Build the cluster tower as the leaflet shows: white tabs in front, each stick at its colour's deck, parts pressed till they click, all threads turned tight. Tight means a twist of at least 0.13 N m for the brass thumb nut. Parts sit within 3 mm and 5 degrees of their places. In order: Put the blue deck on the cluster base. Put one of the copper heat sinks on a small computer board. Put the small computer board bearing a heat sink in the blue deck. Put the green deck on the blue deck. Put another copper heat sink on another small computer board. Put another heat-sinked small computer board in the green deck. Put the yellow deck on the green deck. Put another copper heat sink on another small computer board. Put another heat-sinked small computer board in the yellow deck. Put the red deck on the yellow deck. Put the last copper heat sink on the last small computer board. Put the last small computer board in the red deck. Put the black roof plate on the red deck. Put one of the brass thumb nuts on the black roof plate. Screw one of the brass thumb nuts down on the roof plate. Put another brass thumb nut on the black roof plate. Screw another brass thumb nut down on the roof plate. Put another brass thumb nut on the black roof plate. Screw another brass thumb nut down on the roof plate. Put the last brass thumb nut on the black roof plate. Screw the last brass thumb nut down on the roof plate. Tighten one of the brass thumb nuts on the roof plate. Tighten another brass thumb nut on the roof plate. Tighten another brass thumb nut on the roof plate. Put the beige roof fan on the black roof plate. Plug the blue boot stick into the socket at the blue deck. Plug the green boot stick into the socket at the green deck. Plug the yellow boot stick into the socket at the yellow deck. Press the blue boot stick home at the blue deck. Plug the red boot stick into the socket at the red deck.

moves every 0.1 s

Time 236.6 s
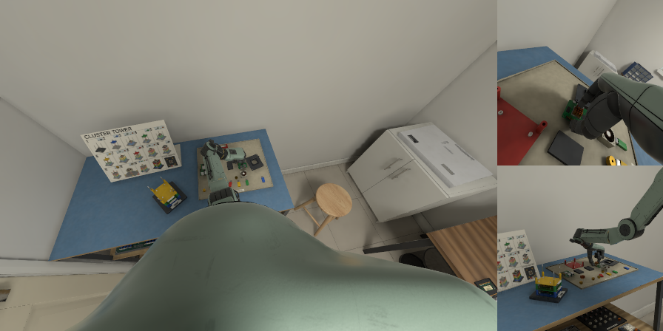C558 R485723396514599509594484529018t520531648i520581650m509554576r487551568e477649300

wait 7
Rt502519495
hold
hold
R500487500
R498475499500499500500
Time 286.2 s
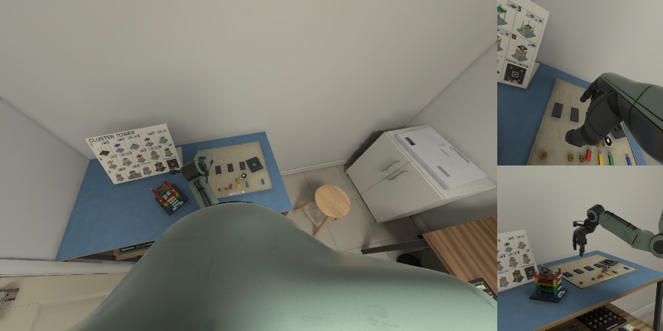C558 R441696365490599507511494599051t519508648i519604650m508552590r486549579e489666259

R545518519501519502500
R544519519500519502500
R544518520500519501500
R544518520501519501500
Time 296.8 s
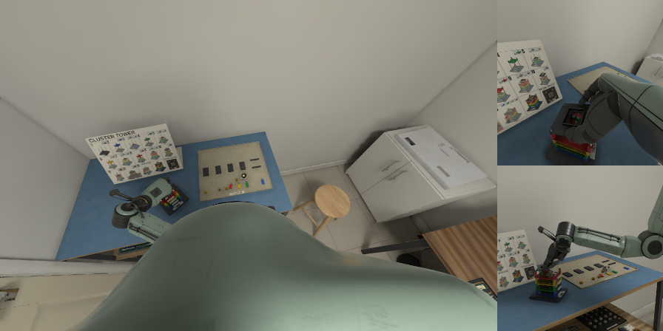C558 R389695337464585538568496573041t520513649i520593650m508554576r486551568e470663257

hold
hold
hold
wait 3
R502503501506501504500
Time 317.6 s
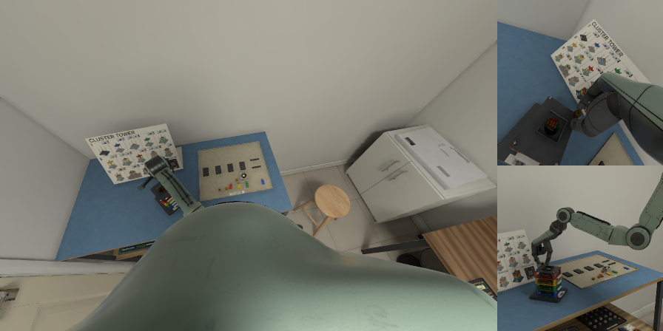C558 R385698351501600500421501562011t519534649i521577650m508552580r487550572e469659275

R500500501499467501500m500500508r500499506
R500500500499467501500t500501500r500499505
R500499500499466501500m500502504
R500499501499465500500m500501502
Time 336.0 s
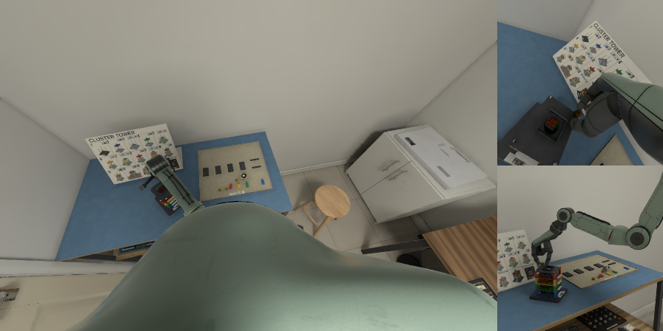C558 R385699351500600500423500564011t520534648i521577650m508552583r487549577e469659275

Rm499500503r500500502
R501500501500490500500
R501500501500477500500m500500503
R500500501500470500500m500500503
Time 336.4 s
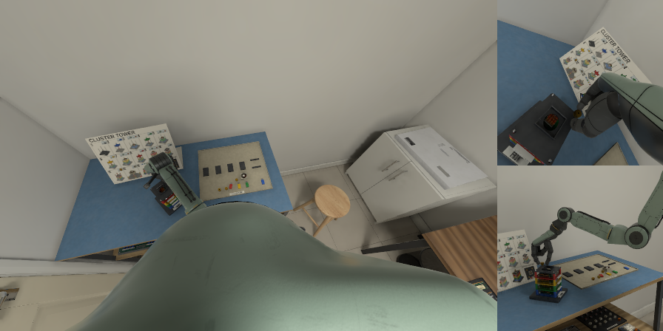C558 R385699352500600500414500550011t520534648i521577650m508552586r487548580e469658277

R500500500500468500500
R500500500499466500500m500500502
R500499500499465500500
R500499501499464500500t500502500i500499500
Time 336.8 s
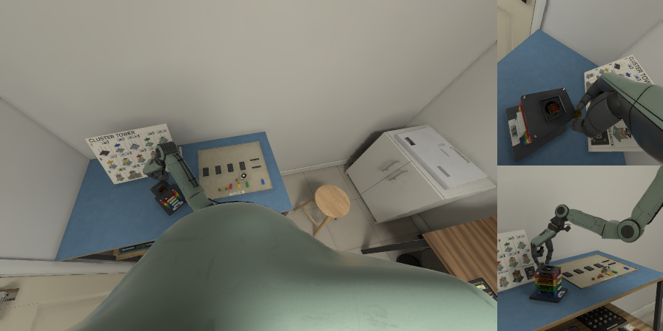C558 R385699352501600500400501502011t520534648i521577650m508552589r487548580e466653288

R500500500499463500500t500504500i500497500
R500499500499462501500
R500499500499473500500t500503500i501497500
R500499500499491500500t500503500i501496500
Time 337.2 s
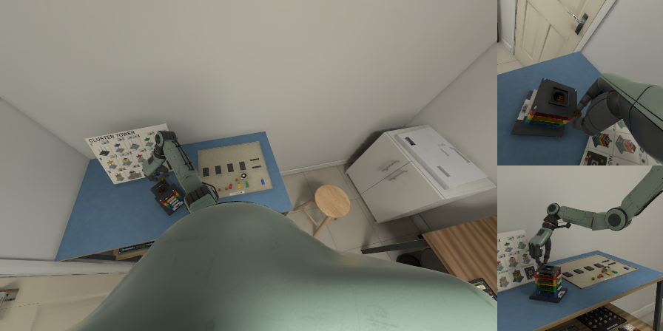C558 R385699351500600500412500453006t520538648i521575650m508552590r487548580e459642300

R500500499500510500500t500503500i500501500
R501500499500527500500t500499500i499500500
R501500499500535500500t500504499i500495499m500500499r500500499
R500500500500536500500t501509497i502489497m500500496r500500496
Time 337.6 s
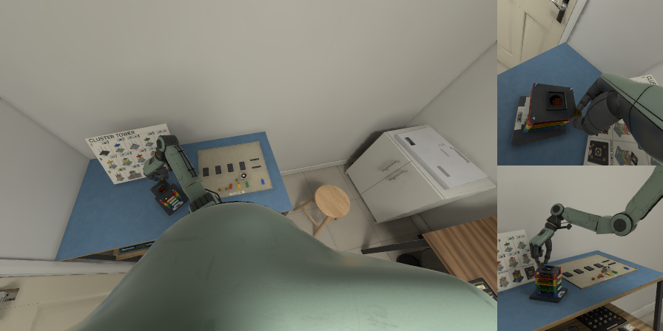C558 R385699352500600499401500483005t520539648i521574650m508552589r487548580e463649292

R500500500500536500500t501512497i502486496
R500500500501535500500i502488496m500500496r500500496
R500499500501534500500t502512497i502488496m500500496r500500497
R501499500501532500500m500500496r500500497
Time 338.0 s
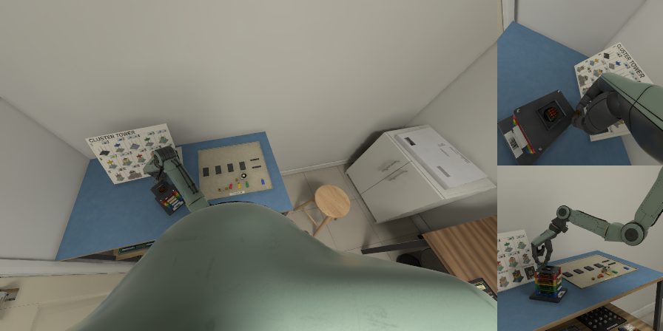C558 R385699351500600499407501536002t519541648i522572650m508552584r487549574e468657280

R501500500501531500500m500500496r500500497
R500500500500531500500m500500496r500501497
R500500500500532500500
R500500500501532500500i501488496m500500496r500501497
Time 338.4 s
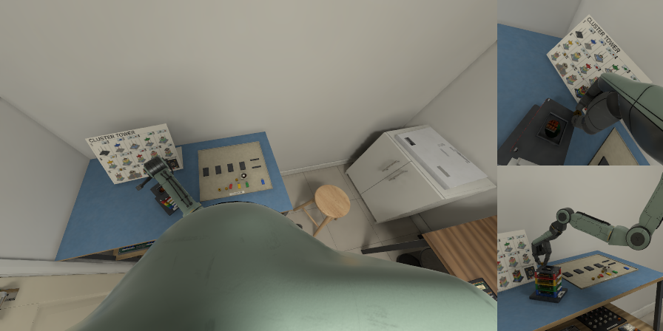C558 R385699352500600499434501575002t520541648i522572650m508552579r487549571e468659274

R500500500501532499500
R500500500500532499500
R500500500500533499500m500502499r500502499
R501500500500534499500
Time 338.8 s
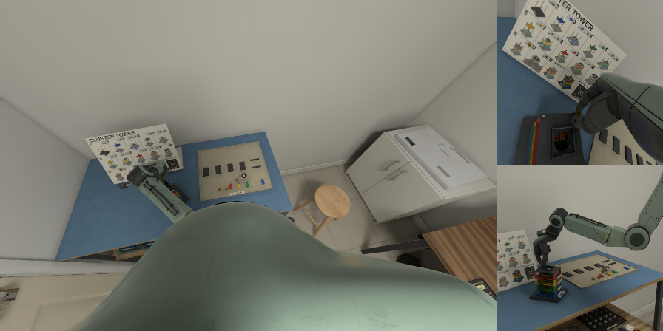C558 R385699351500600499478501598002t520541648i521572650m508553576r487550568e463658272

R501500500500535500500
R500500500500537499500
R500499500500538499500
R500500501500538499500
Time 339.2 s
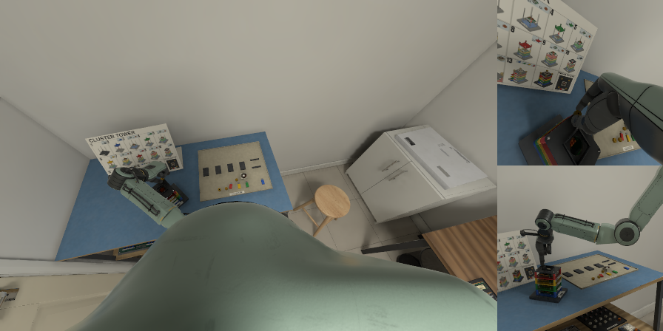C558 R385699351500600499533501594003t520541648i521572650m508554576r487552568e451651275

R500500501500537499500i502489497
R501499500500517499500t501506499i501495499
R501499500500486500500t501500500i500501500
R501500500500467500500t501500500
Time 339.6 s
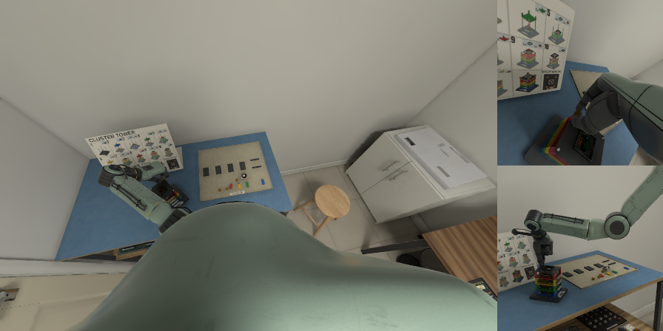C558 R385699351500600500553500585005t520540649i522573650m508554576r487552568e446647277

R502500500500461500500t500499500i500501500
R501500500500461500500
R500500501500462501500t499499500i499501500
R499500501500463501500t499498499i499502499
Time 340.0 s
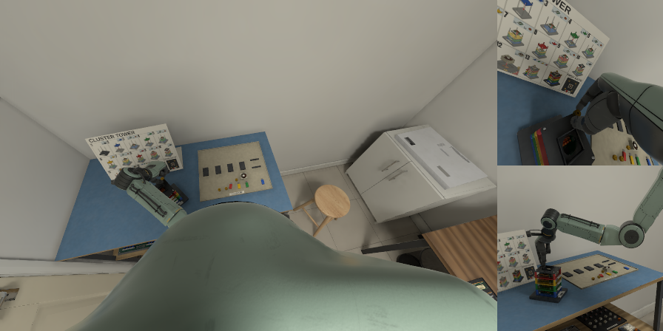C558 R385699352501600499498501600007t520539649i521574650m508554576r487552568e458656273

R500499500500465501500
R500499500500466502500t500499500i500501500
R500499500500467502500
R500500500500468501500i500499500
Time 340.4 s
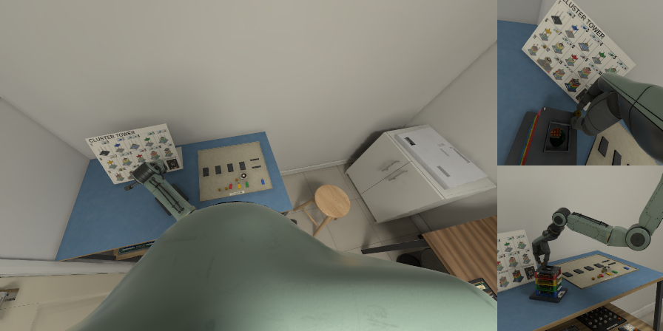C558 R385699351501600499449501586009t520537648i521576650m508554576r487552568e466659272

R500499500500468501500t500498500i500499500m500500502r500499503
R500499501500468501500i500501500m500498508r500498506
R500499501500468502500
R500499500500468502500r500499505
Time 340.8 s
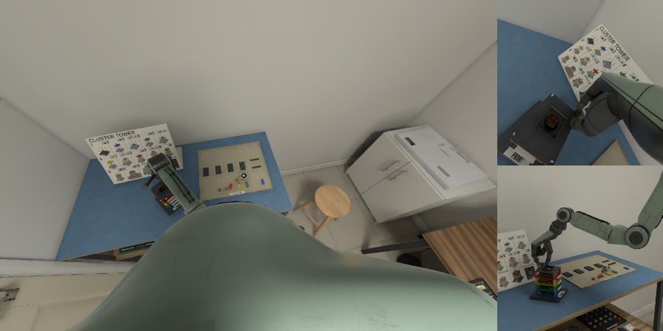C558 R385699351502600500419502558010t520536648i521577650m508553581r487550572e469658277

R500498500500467501500t500499500m500499504r500499504
R499499501500466501500m500499504r500499504
R499499502499465501500m500500503r500499503
R500499501499464501500t500502500m499501504r500500503
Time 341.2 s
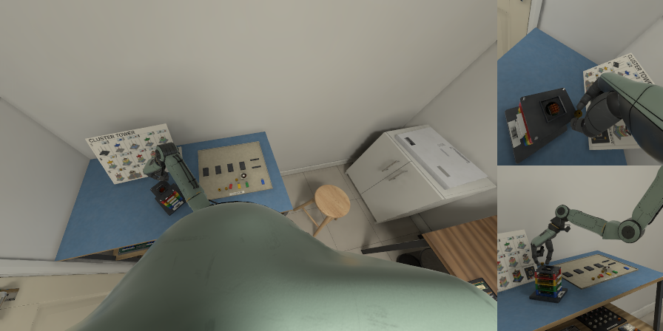C558 R385699351501600500400501505010t520535648i521577650m508551587r487549578e466653287

R500498501499463501500t500504500i500497500r500500502
R500499501500462501500
R499498501500470501500t499503500i500497500
Rt499503500i500501500
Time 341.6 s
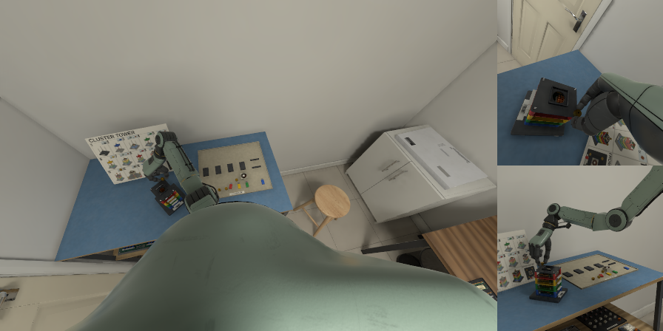C558 R385699352500600500411500455007t520539648i520577650m508552590r487549580e459642300

R501499498499506500500t500503500
R502499498500523500500t500499500i500499500
R501499498500534500500t501503499i501494499m500500499r500500499
R499499499500537500500t501505498i501492498m500500496r500500497
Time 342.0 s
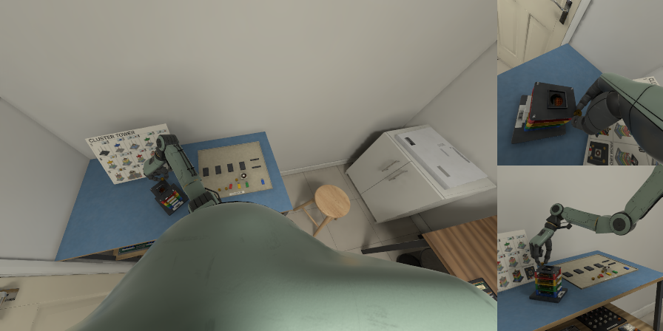C558 R385699352501600499402501481005t519540648i521576650m508552590r487549580e463649293

R499500500501536500500t501506498i501492498r500500496
R499500501501535501500t501506498i501492498m500500496r500500496
R500499500501534501500t501508498i501492498m500500496r500500497
R501499500501533500500t501509498r500500497
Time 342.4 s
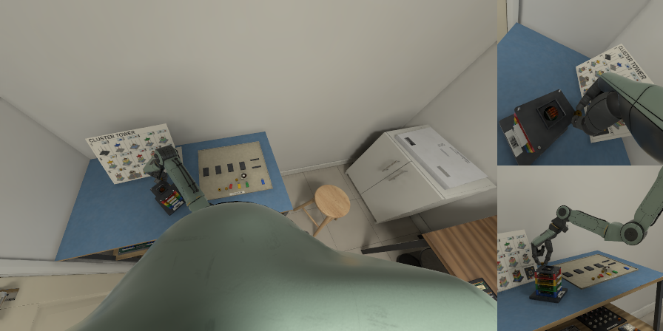C558 R385699351500600499406501534003t519541648i521573650m508553584r487549575e468657281

R500500500501532500500t501510497i501491497m500500496r500500497
R500500501501531500500t502511497i502489497m500500496r500501497
R500500501501531500500t502512497i502488497r500501497
R500500501500532500500m500500497r500501497
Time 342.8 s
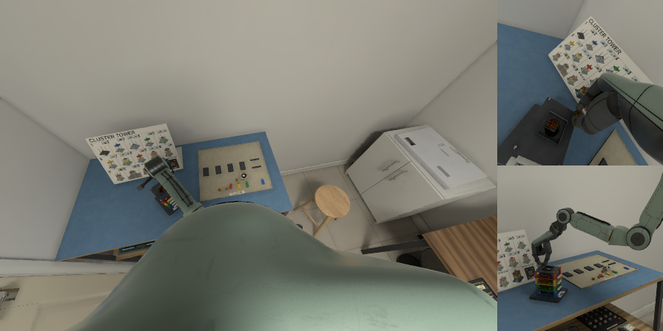C558 R385699352500600500432500574002t520541648i522573650m508553580r487549571e469659274

R500500500500532500500m500501497r500501497
R500500500500532499500
R500500500500532499500t502513496i501489496m500501498r499501498
R500500501501533499500
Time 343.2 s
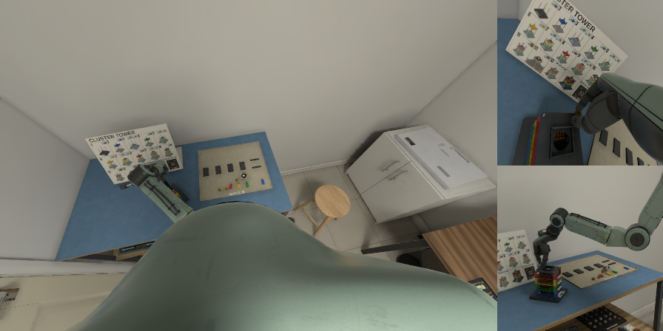C558 R385699351500600499475501597003t519541648i522572650m508554577r487551568e463658272

R501500501501534499500
R501500500500536499500
R500500500500537499500
R500500501500537499500
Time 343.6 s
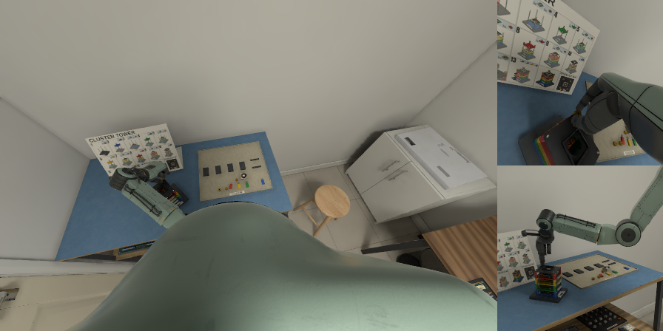C558 R385699351500600500529500596003t520541648i522572650m508554576r486551567e452652275

R500500501500538500500
R501500500500526500500t501508498i501494498
R501500500499496499500t500502500i500499500
R501500500499471499500t501500500i500501500
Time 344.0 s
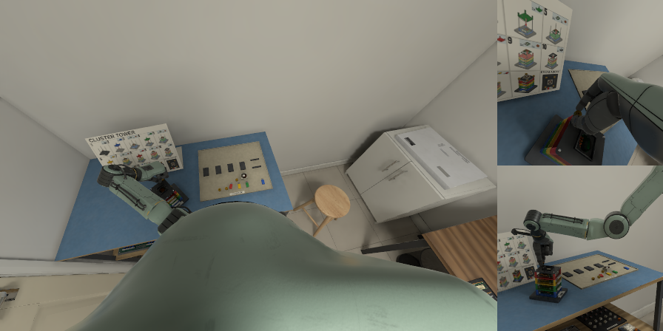C558 R385699351500600500556500583004t519541648i522573650m508554576r486551567e445646278

R502499500500462500500t501499500
R502500500500461501500i500501500
R500500500500461501500t499500500
R499500500500463501500t499498500i500502500
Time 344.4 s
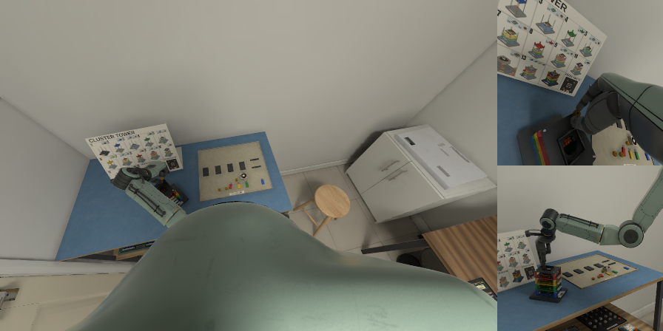C558 R385699351501600499502501600006t521539649i521575650m508554576r486551567e457655273

R500500501500465501500
R500500500500465501500
R500499500500466501500t500498500m500500501r500499501
R500499500500468502500i500499500
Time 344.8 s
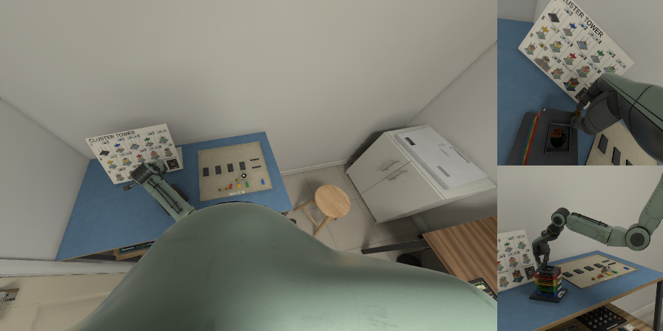C558 R385699351502600499458501591007t521539648i522576650m508554576r486551567e466659272

R500500500500468502500t499497500i499500500m500500502r500499503
R500499500500468501500m500500502r501499506
R500499500500468501500i499501500m500497505r501499507
R500499501500468501500m500497505r500499505
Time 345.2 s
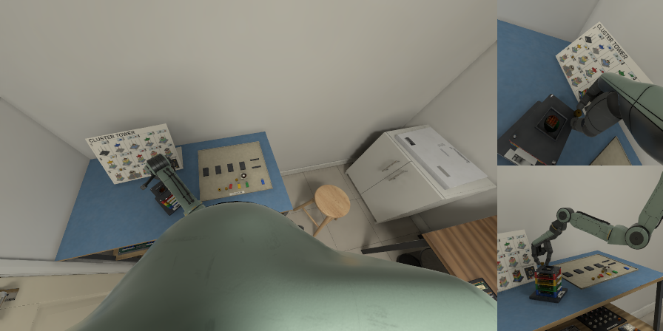C558 R385699351502600500421502561011t520535649i521576650m508554578r486549572e469658276

R500499501500467501500m500500504r500500504
R500499501499466501500m500500503r500500503
R499499501499465501500m500500503
R499499501499464501500t500501500m500501507r500500503
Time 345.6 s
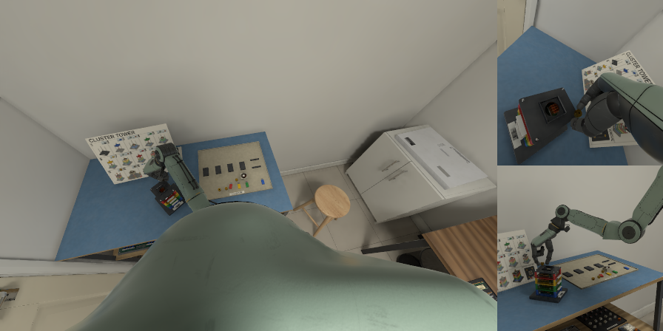C558 R385699351501600500400501508010t520535648i521577650m508551584r487549578e466654286

R500499501500464501500t500504500i501496500
R500498500500463501500
R500498500499466501500t500504500i501496500
R500498500499481501500t500504500i500499500
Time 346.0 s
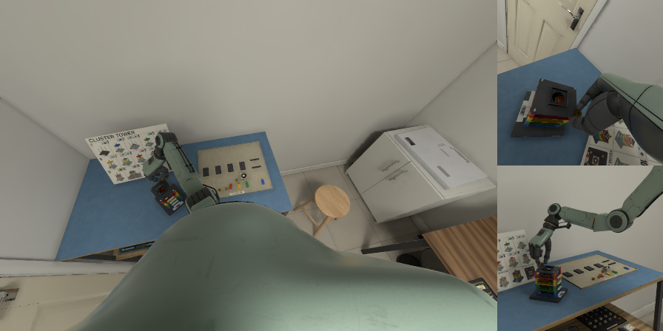C558 R385699352500600501410501456007t520539648i520577651m508553590r487549580e459643299

R501499498499500500500
R501499497500518500500t500501500i501496499
R501499498500531500500t500504499i501491498m500500498r500500498
R500500499500537500500t501509497i502487496m500499496r500500496
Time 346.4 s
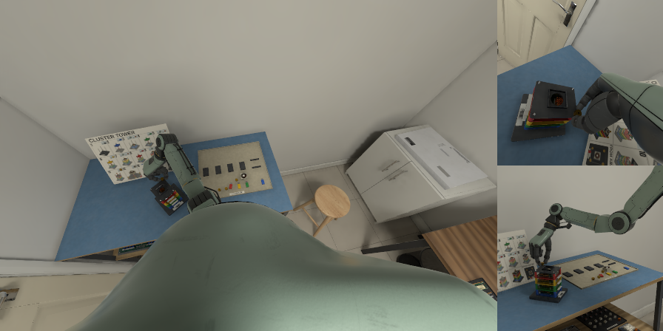C558 R385699352501600500403501476004t519541649i521575650m508553589r487549580e462648294

R499500500500537501500t501512496i502485496
R500500500501536501500m500500496r500500496
R500499500501529501500t502513496m500500496r500500497
R500499500501516501500m500500496r500500497
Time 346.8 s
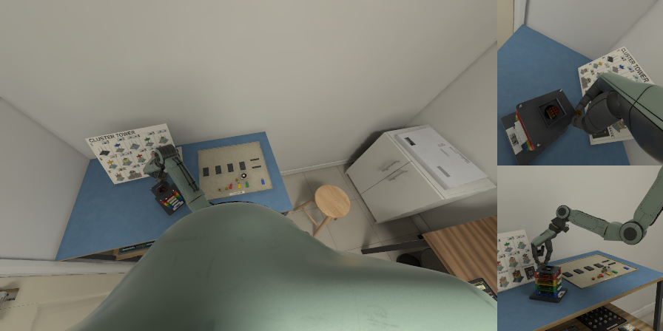C558 R385699351500600499404500527002t519541648i521573650m508552584r487549574e468656282

Rm500500496r500501497
Rt502511496i502489496m500500496r500501497
Rt501509497i501491497m500500496r500501497
R500499501500504500500t501512496i501489496m500500497r500501497
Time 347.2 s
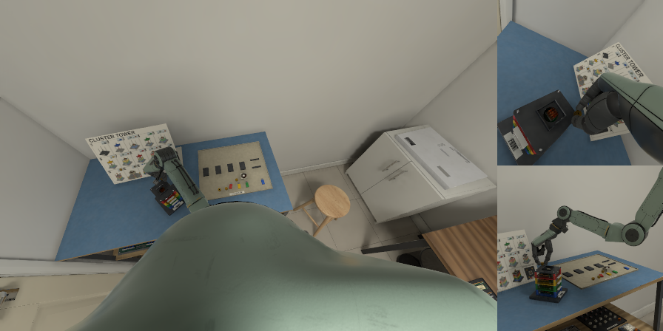C558 R385699351500600500405500531003t520541648i521572650m508552579r487550571e468657281

R501499501500517499500t502514496i502488496m500501497r500501497
R501500500500528499500
R500499500501531500500t501513496m500501498r500501499
R500499500501531500500
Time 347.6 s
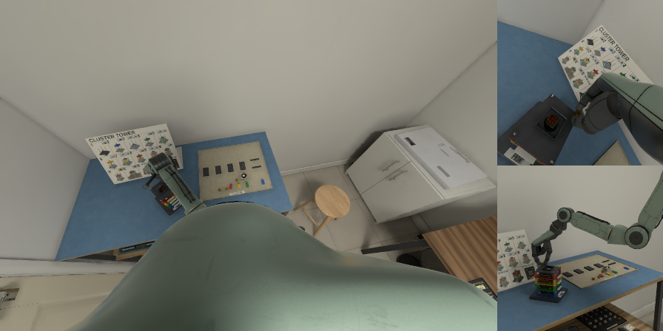C558 R385699351500600499422501562003t520541648i522573650m508554576r487551568e469659275

R500500501500532500500
R500500501500532500500
R500499500501532499500
R501499500501532499500
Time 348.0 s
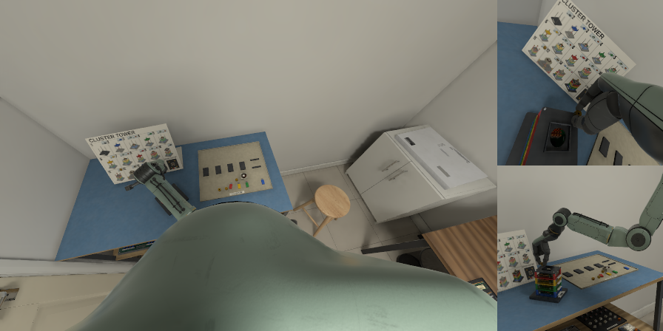C558 R385699351500600499460501592003t520541648i522572650m508554575r487552568e466659272

R501500500500532500500
R501499500500533500500
R501499501500536499500
R501500501500537499500
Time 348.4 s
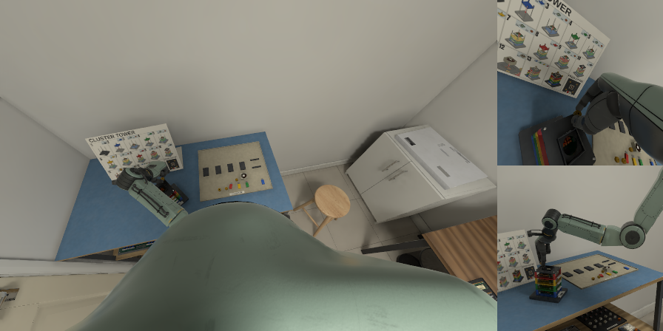C558 R385699352499600500511500599003t520541648i522572650m508554575r487552568e456655273

R500500500500537499500
R500499500500538499500
R501499500499533499500t502510497i501491497
R501499500499505499500t501504499i500497499
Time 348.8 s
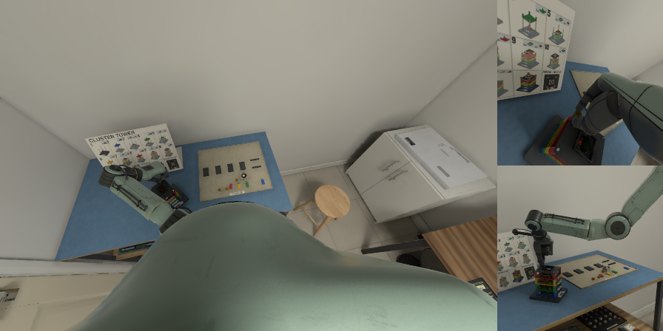C558 R385699352500600500557500582003t519541648i522572650m508554575r487552568e443645279

R501499500500476500500t501500500i500501500
R502499499500463500500t500499500
R502499500500461500500i500501500
R500500501500461501500t499499500
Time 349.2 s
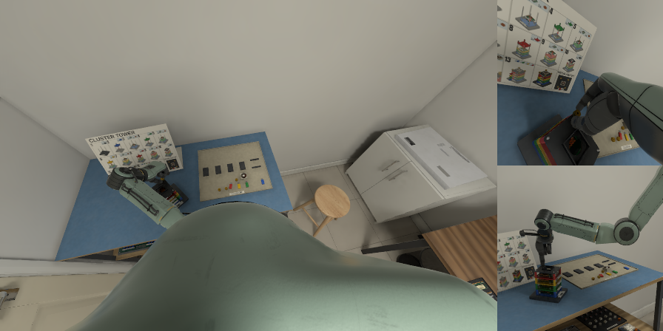C558 R385699352501600499520500598006t520539648i522574650m508554575r487552568e453653274

R499501500500463501500t500498500i500502500
R500500500500465501500t500498500
R500499500500466501500
R500499500500466501500t500498500m500500501r500500501
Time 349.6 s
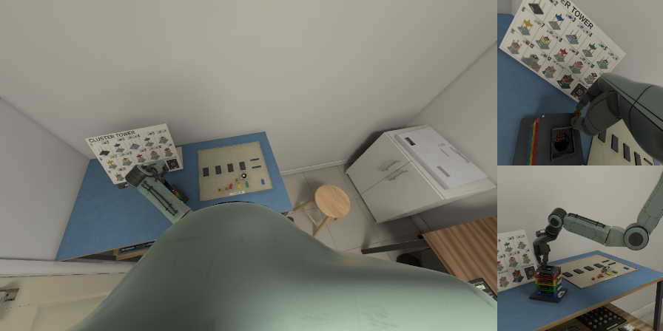C558 R385699352502600499468501595008t520538648i522576650m508554575r487552568e464658272

R500500500500467502500
R500500500500468502500t499497500m500499502r500499502
R500499500500468502500i499501500m500499506r500498505
R500499500500468501500t500499500m500498509r500497508
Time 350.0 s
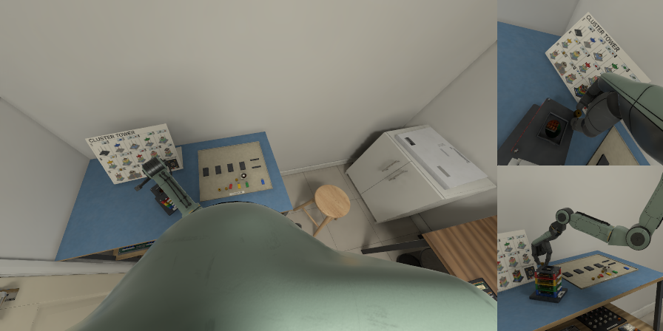C558 R385699351501600499431501573010t519535648i522576650m508553577r487551569e468659274

R500499501500468501500i499501500m500500507r500498508
R500498501500468501500m500500503
R500499501500466501500m500500503r500500503
R499499501499465501500m500500503
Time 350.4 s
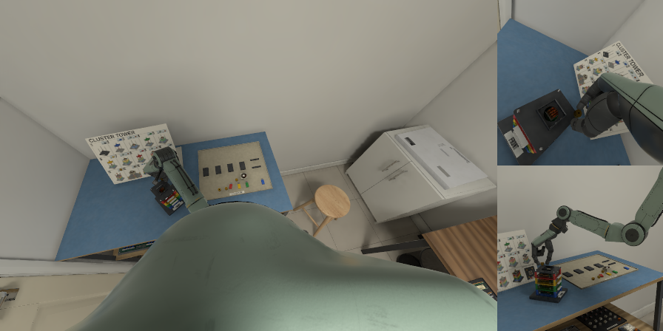C558 R385699351501600500403501526011t519535648i521577650m508552585r487548578e468656282

R499499500499465501500t500499500m499501504
R500499500499464501500t500503500i500497500r500500501
R500499501499463501500t500504500i500496500
R500498501500463501500i500495500m500500501
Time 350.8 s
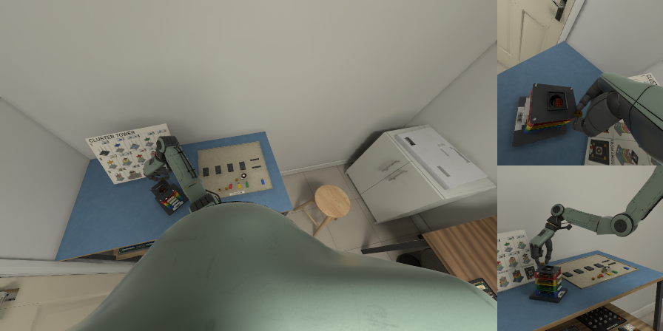C558 R385699351501600500404501472008t519537648i521576650m508553589r487548580e462647295

R499498500500476501500t500503501i500499500
R500499498499494500500t500503500i500499499
R502499498499514500500t500504500
R502499498500529500500t500501499i500497499
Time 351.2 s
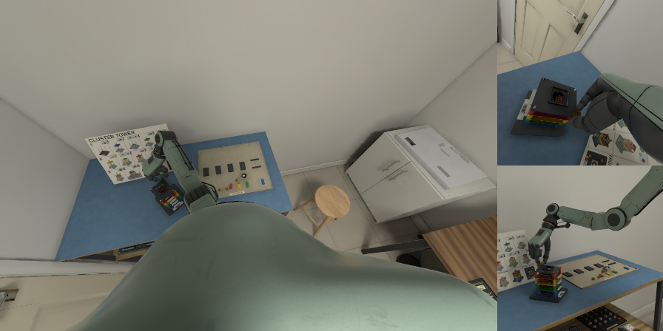C558 R385699351500600499408500461005t519540649i521575650m508553590r487548580e460644298

R501499498500536500500t501505499i501493499m500500498r500500499
R499500499500537500500t501509497i502488497m500499496r500500496
R499500500501536500500t501513496i502485496
R500500501501535500500t502513496m500500496r500500496
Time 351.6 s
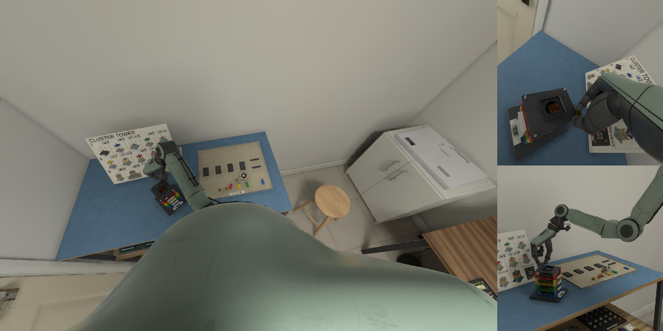C558 R385699351501600499401501514002t519541648i521573650m508552587r487548577e467654285

R500500501501534501500m500500496r500500497
R500500500501532501500i502488496m500500496r500500497
R500500500501531500500m500500496r500500497
R500500501501531499500m500500496r500501497
